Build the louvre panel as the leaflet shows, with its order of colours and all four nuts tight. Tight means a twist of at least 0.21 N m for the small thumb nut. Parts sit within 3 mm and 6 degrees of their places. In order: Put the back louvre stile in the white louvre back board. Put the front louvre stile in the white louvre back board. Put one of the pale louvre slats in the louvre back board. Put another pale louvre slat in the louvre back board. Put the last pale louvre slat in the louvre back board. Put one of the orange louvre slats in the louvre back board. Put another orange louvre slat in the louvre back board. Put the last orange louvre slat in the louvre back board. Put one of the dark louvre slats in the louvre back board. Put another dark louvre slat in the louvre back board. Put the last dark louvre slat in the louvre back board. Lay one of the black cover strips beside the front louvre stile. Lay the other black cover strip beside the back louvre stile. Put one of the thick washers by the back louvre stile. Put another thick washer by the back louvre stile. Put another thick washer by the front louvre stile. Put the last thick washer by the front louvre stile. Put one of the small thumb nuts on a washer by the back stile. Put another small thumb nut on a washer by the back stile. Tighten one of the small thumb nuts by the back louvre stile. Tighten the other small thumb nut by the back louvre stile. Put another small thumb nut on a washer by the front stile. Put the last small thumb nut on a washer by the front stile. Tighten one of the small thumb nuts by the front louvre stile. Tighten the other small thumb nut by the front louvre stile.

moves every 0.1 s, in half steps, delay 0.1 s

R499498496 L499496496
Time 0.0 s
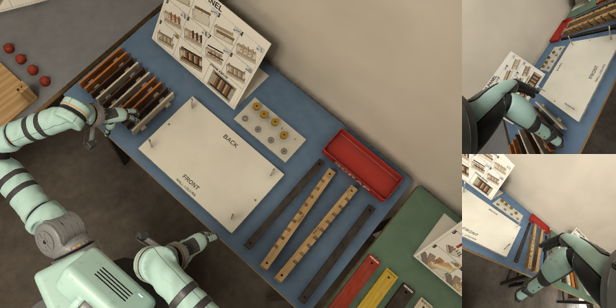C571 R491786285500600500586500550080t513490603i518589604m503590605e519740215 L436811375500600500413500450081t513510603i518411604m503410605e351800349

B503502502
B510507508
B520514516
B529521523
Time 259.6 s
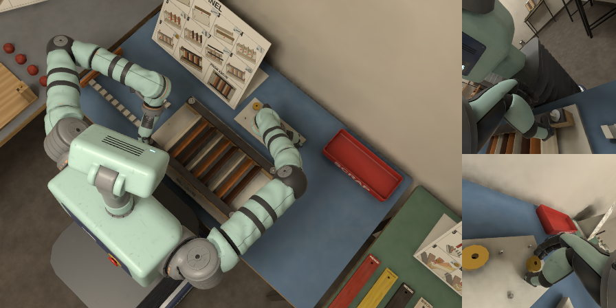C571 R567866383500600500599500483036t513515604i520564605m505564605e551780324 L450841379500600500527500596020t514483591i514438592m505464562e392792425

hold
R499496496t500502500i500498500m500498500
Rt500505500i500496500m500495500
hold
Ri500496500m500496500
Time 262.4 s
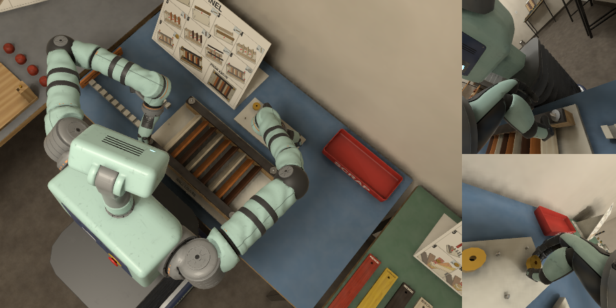C571 R567862383500600500599500483020t513523604i520556605m506555605e552778323 L450841379500600500527500596020t514483591i514438592m505464562e392792425

R499422496e506456489
R493418487498496500500e509452482
R487424474498492500500
R476448452500486500500
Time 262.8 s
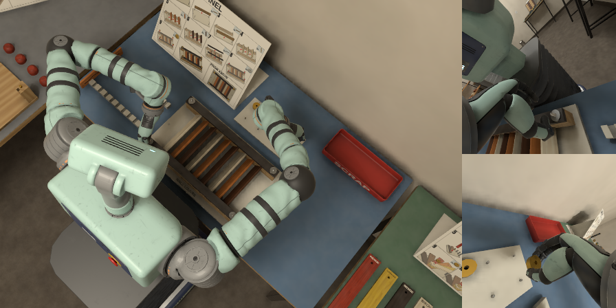C571 R567847382500600500599500485020t513523604i520556605m506555605e554767320 L450841379500600500527500596020t514483591i514438592m505464562e392792425

R466472431500480500500
R462488422498476500500
R459496421498474500500
R460502424498476502500
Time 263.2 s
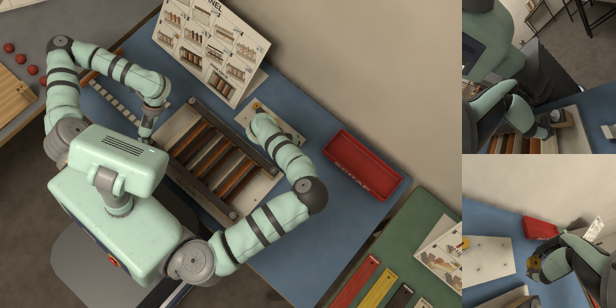C571 R560839369501600500600499499020t513523604i520556605m506555605e559757309 L450841379500600500527500596020t514483591i514438592m505464562e392792425

R464506432498480502500
R477514456498486500500
R489522478
R496516491
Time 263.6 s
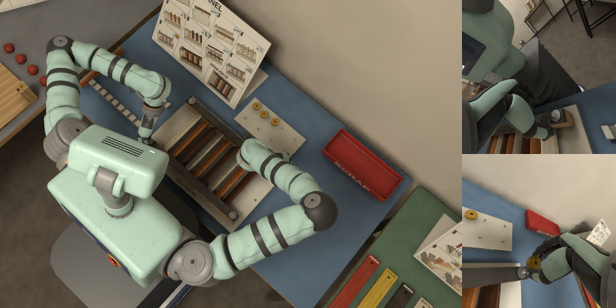C571 R553841355500600500599500515020t513523604i520556605m506555605e562754300 L450841378500600500527500596020t514483591i514438592m505464562e392792425

hold
hold
hold
R498500498
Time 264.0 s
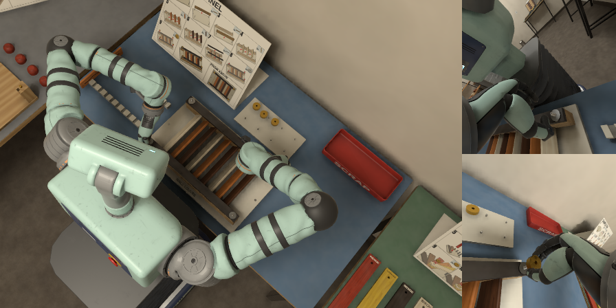C571 R553843354500600500599500515020t513523604i520556605m506555605e562755301 L451841379500600500527500596020t514483591i514438592m505464562e392792425

R498504498
R497508496
R499508496
R500508498
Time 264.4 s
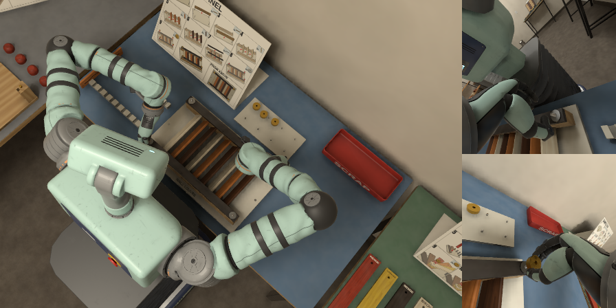C571 R552845354500600500599500515020t513523604i520556605m506555605e562756301 L450841379500600500527500596020t514483591i514438592m505464562e392792425

R500508498
R500510498
R500510498
hold
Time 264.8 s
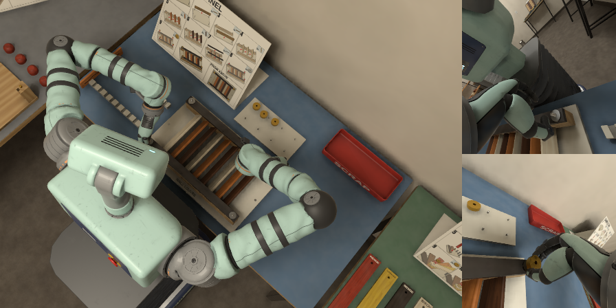C571 R552848354500600499599500515020t513523604i520556605m506555605e562758302 L450841378500600500527500596020t514483591i514438592m505464562e392792425

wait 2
Lt500501503i500497504m500500503
Lt501508510i501489511m499496519
Lt502519513i503479513m499476537
Lt500524510i504477508m500456538
